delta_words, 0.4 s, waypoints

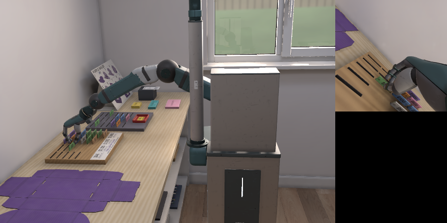R -474 632 1561, -13 99 8, -98 -14 13, 9, tips 15 35 124, 24 59 125, 6 59 125. Base. Camera 698, -1 31 95, 100 4 0

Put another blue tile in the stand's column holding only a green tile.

R right 89 up 8 near 58 tipnear 3 tipleft 3 open 1t500500500i500500500m500500500 B500500500
